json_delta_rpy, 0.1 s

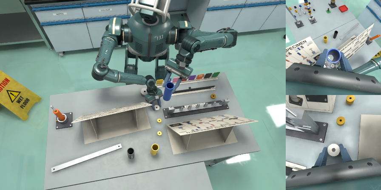R 427 72 17, 42 29 -86, 58 -82 0, 38. L 517 92 425, 52 -32 -79, -53 -85 0, 39. Base. Camera 974 -37 1170, -48 1 -88, -3 100 3

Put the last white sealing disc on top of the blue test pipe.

{"right": {"grip": 0.00}, "left": {"position": {"x": 2.8, "y": -10.1, "z": 2.6}, "rotation": {"roll": 0.0, "pitch": -0.2, "yaw": -0.5}, "grip": 0.26}}
